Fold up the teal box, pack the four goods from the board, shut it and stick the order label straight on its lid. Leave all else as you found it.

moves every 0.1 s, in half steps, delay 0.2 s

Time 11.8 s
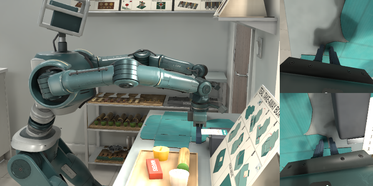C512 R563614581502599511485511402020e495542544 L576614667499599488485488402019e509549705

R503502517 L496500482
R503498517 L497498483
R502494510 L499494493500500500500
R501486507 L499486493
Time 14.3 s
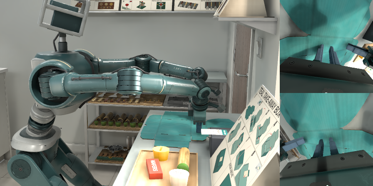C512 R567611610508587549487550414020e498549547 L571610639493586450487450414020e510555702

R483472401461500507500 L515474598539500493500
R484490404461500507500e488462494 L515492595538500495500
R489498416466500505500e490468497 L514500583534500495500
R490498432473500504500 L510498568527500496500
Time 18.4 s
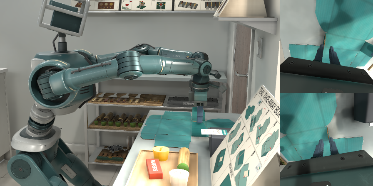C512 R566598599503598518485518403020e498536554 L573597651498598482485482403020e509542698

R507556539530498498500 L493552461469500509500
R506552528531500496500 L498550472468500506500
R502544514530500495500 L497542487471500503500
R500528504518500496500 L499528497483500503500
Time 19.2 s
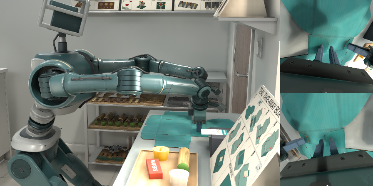C512 R567610610508587549487550414019e498549547 L571610639492587451487450414019e510555703

R498470490490500502500 L502468510510500498500
R495436479480500503500 L502434519520500497500e497444492
R490416475478500504500 L499418524522500496500e494434490
R482424473478500504500 L491426531521500497500
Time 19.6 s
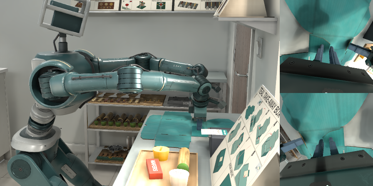C512 R567606609507589545486546412020e498548547 L572605641493589455487455412020e510553703

R454462472481500502500 L465462543519500498500
R423500470486500502500e461460444 L435498552514500498500
R406518468487500503500e455464439 L419516558513500497500
R399520469487500503500 L413520561513502497500
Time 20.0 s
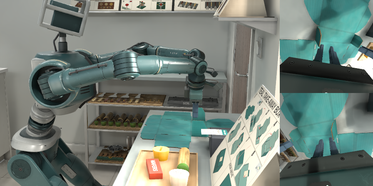C512 R559594603505595531486531406020e495536546 L566593649495595469486469406020e507540706

R399520469487500503500 L413520561513502500500
R400520467487500504500 L413520561513500500500e452478572
R405520470487500504500 L419520558512500499500
R409518472487500503500e460482468 L423520555512500499500
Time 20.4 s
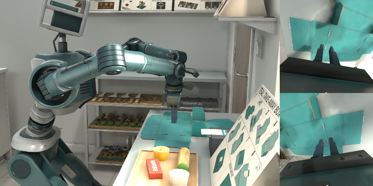C512 R538598596504598522485522404020e484529533 L547598662497598478485478404020e498536726

R422516476489500504500 L434516547512500499500
R438512482492500503500 L447512538509502500500
R463508488495500502500 L469508522506502501500
R488502496
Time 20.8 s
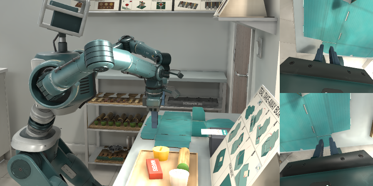C512 R519602590502599513485513402020e475525525 L531601674499599487485486402020e488533739

L500500500
L500500500
R500502500 L500502500
R500526500 L499526497
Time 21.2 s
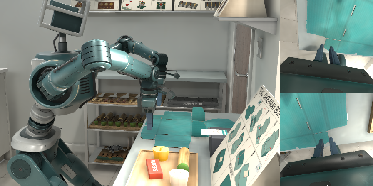C512 R516603589502599512485512402020e473525523 L529602675498599488485488402020e486534742

R500556500500498500500e518534496 L499556493500498500500
R502558501e520540497 L500560491
R502544501 L501546494
R500524504 L499526493
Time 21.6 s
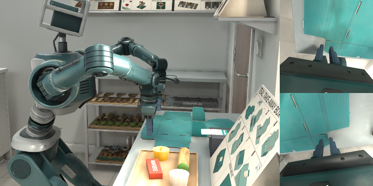C512 R516610589501599511485512402020e475529523 L529610675498599488485488402020e488536741

R501508507 L498508490
R503506513 L499504488
R503506515 L498502486
R502506514
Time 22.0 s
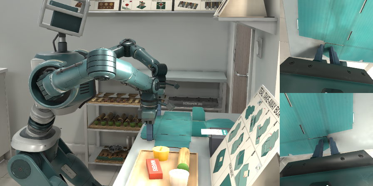C512 R516614589502599511485511402022e478532524 L528614673498599489485489402021e490538740

L499502493
hold
hold
L499502493
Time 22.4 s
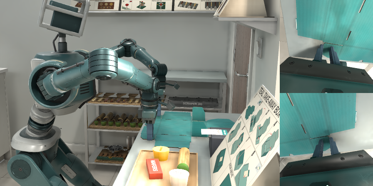C512 R516614590502599510485510402022e479531525 L528614672498599490486489402021e490538739

R502504510 L500500491
R502502510 L500498491
R502496510 L500494491
R501488512 L498486490e500490496
R501476512 L497474487e497484496
R503460520503500499500 L495460479e499482493
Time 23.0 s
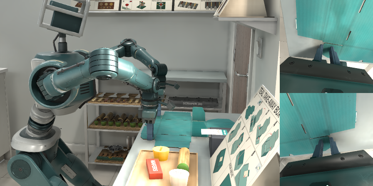C512 R516614591501600510485510402022e479531525 L529614672498599490486490402022e490538739

R504450531 L495450470497500501500e502478487
R507450544503500499507 L492452458497500501507e506476479
R507460553505498498500 L492462449
R508474560513498497500 L491474444490502502500
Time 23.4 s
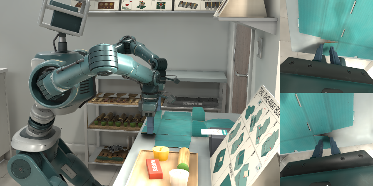C512 R517606593501600509485509402023e479528527 L528605670498600491486490401022e490533737

R509490563519500498500 L491488439480502503500
R511508562524500497500e516514508 L491504439475500505500
R510524559529500497510e513524500 L491520444472500506500
R509542549531500496500e512538490 L491536451470500505500
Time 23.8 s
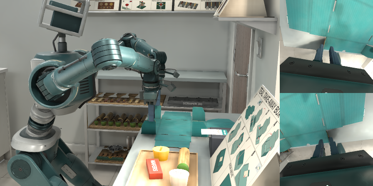C512 R518598604503599515486515402021e481525532 L527598659498599484485484402020e492530732

R506560537530500498493e510552480 L493552461470500507500
R506556528534498495500e501554471 L498552470468500506500
R501546516530498493500 L497544485469500504500
R500528504517500497500 L500528496481500502500
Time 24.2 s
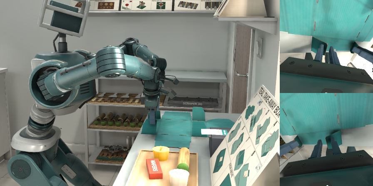C512 R520605615505593536486537408025e484532531 L525604648495593464487463408020e494538734

R502510501
hold
hold
R500472491490500502500 L504466511510500498500
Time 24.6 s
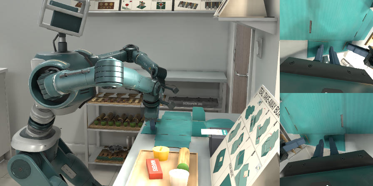C512 R520610617507587550487550414019e483539526 L524610646493587450487450414020e494545738

R499436479481500502500 L505432521520500497500e493448492
R500416473477500502500 L505418525522500496500e491438487
R501422471476502499510 L514430521523500498540
R506454474472506481500 L543476495528500498540
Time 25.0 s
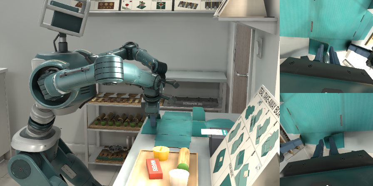C512 R520603615506590543487544411020e482534527 L525603648494590457487456411020e493540737

R511486474464510460500 L569524466531500496540
R512500472463510450500e485430539 L581550451534500495540
R511500474464510448500 L580550453532500494540
R510500476462510447500 L570544459528500494540
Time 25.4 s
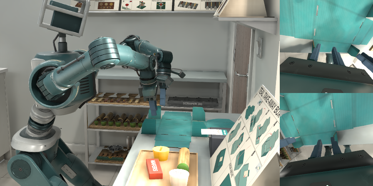C512 R521593609522595522488525404030e478522531 L534597647496597476486476404043e498532724

R509500478465510451500 L557538466522500496540
R506498488481506470500 L531522482513500497540
R504498497495502488500 L510508494505500498500
hold
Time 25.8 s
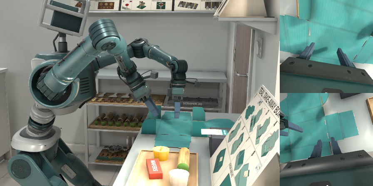C512 R523593604557582494486502401030e478510543 L549606638499600498486498401079e507535700

hold
hold
hold
L502500501
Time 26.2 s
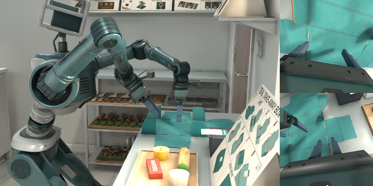C512 R524593603561579491485500401030e479509545 L550607638500600500486500401110e507536697

hold
hold
hold
R505530498495500479500 L501522503
R511560496492500458500 L501544503e504514497
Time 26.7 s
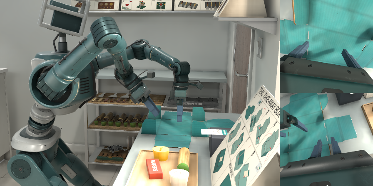C512 R524593603561579491485500401030e479509545 L551607638500600500486500401110e507536697

R511562501492500449500 L503554504
R508548502493500447500 L502548501
R505538503493498447500 L500534500
R508536502493498452500 L500534500
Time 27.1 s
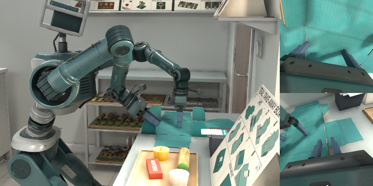C512 R525604603582556487485499401030e489516557 L551614638500600501486501401110e508539697

R513524502497500471500
R519512498499500493492
R525498495503500513500
R530492495504500527500
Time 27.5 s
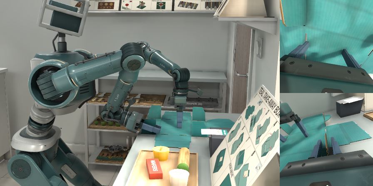C512 R527610603594531486485500401030e500532574 L551614638501600501486501401110e508539696

R531492496503502533500
R537494494503502533500e470462435 L500534500
R541498494505500534500e474482424
R542504492507500535500e477498426
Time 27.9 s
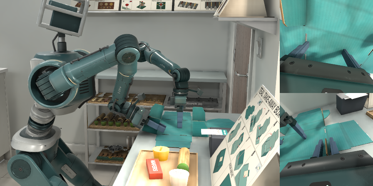C512 R532609602587548486485499401022e496524565 L551614638501600501487501401109e508539696

R544510493507500535500e485512436
R547518492504500536500e492524449
R547528492505500534500e500532464
R542536492504500531500e507540472
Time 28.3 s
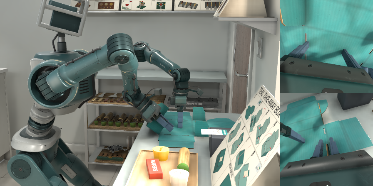C512 R539608601572569489485500401022e491522551 L551614638501600501487501401109e508539696

R535536493e512544481
R526532493501500503500e510536489
R514528494
R506526496499498497500 L497530501498504504460
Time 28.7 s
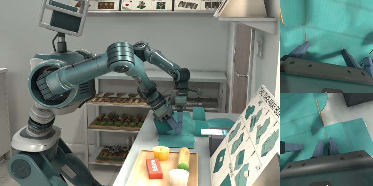C512 R546611600559580491485500401022e491529544 L551614638501600501487501401109e508539696

L497510501498504504460
L498486504498504504460
L512448511497502501460
L527416523497500501460
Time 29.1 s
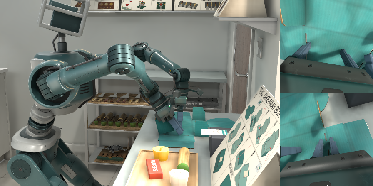C512 R548612600558581491486500401022e492530544 L551614639500600501486501401092e508539696

L537416532499500502460
L550432534499502502460
L569458537501500503466
L582484537
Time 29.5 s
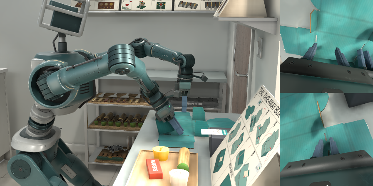C512 R548612600558581491486500401022e492530544 L557597644499600500485500401056e507534699

L576502532
L562506527
L535506515
L512504504
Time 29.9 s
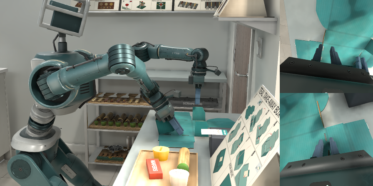C512 R548612600558581491485500401022e492530544 L573593652498600500486500401026e508539691

hold
hold
L503502499
R500522496
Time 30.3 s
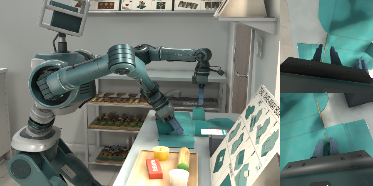C512 R548612600558581491486500401022e492530544 L575593653498600500486500401026e509541686

R504522493498498495500
R509522491498494495500
R512522490500494496500
R511520492500494496500
R505518494
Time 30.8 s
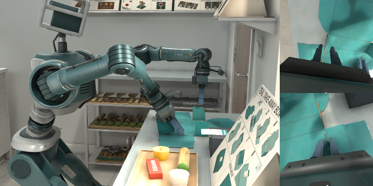C512 R549612600558581492487500401022e491530543 L576593653499600500486500401026e509541686

R503516495
R503516495500498496500
hold
hold
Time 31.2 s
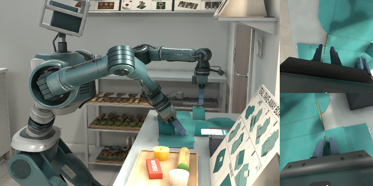C512 R550613599559581494490500401022e491531543 L575593653499600500486500401026e509541686

R501518498 L503522499500498500500
R500518500 L502542501500494500500
L502550501499494502500
R500518500 L502544501499494502474
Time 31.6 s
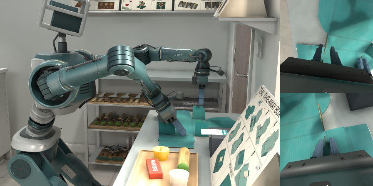C512 R551613599560580494490500401022e491531542 L576595653499600500486500401026e509542686

L501528498500496500500
L502512496
hold
L501500498501500498500
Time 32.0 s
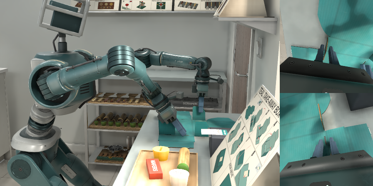C512 R551613599559580494490500401022e491531543 L575603653498600500490500400012e510546688

L498496499500500487500e494470542
L494492499497500476500
L490490502495500470500
L487490500496500464500
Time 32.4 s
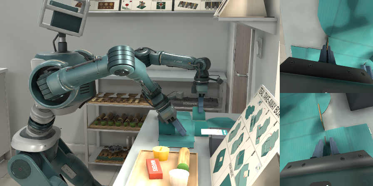C512 R551613599560580494490500401022e491531543 L575603653502600501490501400002e510543691

L482490500496498455500
L479490501496500451500e465444561
L477492502495500453500e468456549
L475496501495500453500e476480548
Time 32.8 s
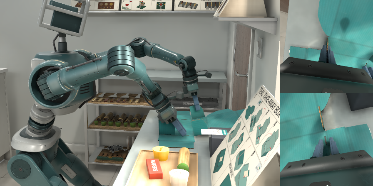C512 R551613600560580495491501400022e491531542 L572601653531595498491501400003e505533708

L473498500493502452500e484496541
L473500500493502452500
L475502501495502453500
L476506499495502453500
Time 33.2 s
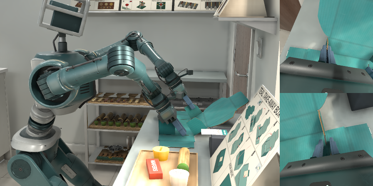C512 R551613600560580495491501400022e491531542 L567600654564577495491501400003e499527717

L478508500495502453500
L483506498496502464500
R499518497498500499478
hold
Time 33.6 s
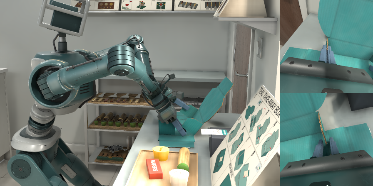C512 R551613600560580495491501400022e491531542 L562600655587548492491500400002e500533721

hold
hold
R497518496499500497500
hold
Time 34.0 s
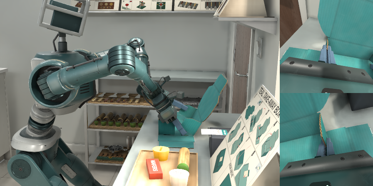C512 R551613600559580494490500400004e492531543 L561600654590543491490500400002e501535721

hold
L503502499501500498510
hold
hold
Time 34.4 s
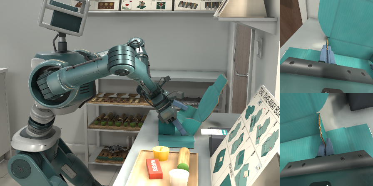C512 R551613600560580494490500401003e491531543 L561600654590543491490500400003e501536721

hold
L503502499500500509500
L504504500504500536500e490498520
L506504501506500559500e489506526
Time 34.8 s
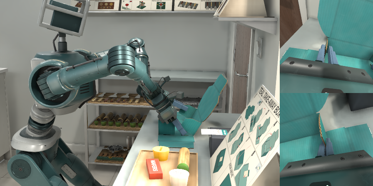C512 R551613600560580494490500401003e491531543 L561601654590543491490500400012e501536721

L504506500507500571500e497516514
L504504497508500573500e512532495
L501508498507502575500
L499508497507502580500e528518445
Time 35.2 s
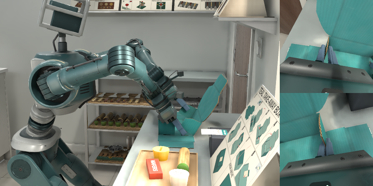C512 R551613600560580494490500401003e491531543 L562601655563577495492501400012e500537725

L497504496504502558500
L497502496501502525488
hold
hold
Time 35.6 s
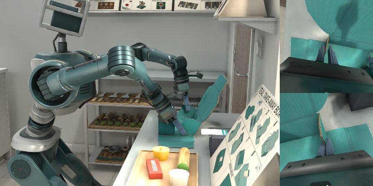C512 R551613600560580494490500401003e491531543 L562602654521598498490500400012e505542716

hold
R498518499499498497510
hold
R497518501500500500500
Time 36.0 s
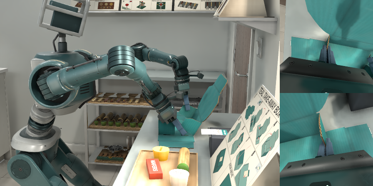C512 R551613600560580494490500401003e491531543 L562602654520598498491500400002e505542715

hold
hold
L498504499498500486500
L491508500498500470500
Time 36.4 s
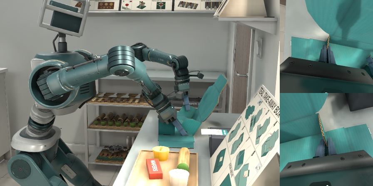C512 R551613599560580494490500401012e491531543 L562602654520598498491500400002e505542715

L487510503495500462500
R497518501500498500500 L486514502495500462500
L487516503497500462500
L487518503496500464500
